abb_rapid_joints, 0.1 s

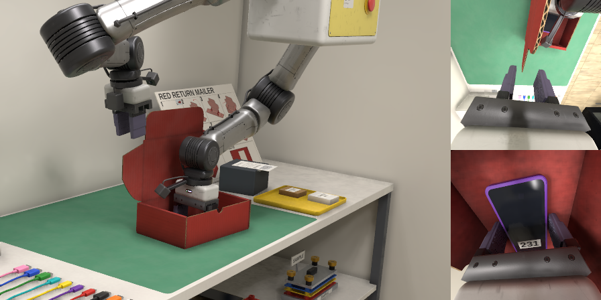R joints 29 4 -97 83 28 -77 9, 231 80 17, 1 0 -100, 99 -13 2, 77. L joints 40 59 -73 130 59 -78 -29, 323 217 246, -3 -17 -99, -99 12 1, 34. Torso joints 562. Camera -702 1506 546, 51 -84 -20, -85 -53 7
T_ROB_R: MoveAbsJ [29.0,4.2,-97.2,83.3,28.1,-77.1,8.7], vmax, fine, tool0;
T_ROB_R: g_MoveTo 76.8;
T_ROB_L: MoveAbsJ [40.1,58.7,-72.7,130.4,59.3,-77.5,-28.7], vmax, fine, tool0;
T_ROB_L: g_MoveTo 34.5;
Set_torso [562.3];

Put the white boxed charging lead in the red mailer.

T_ROB_R: MoveAbsJ [29.1,4.4,-97.1,84.1,28.3,-77.7,8.8], vmax, fine, tool0;
T_ROB_R: g_MoveTo 85.0;
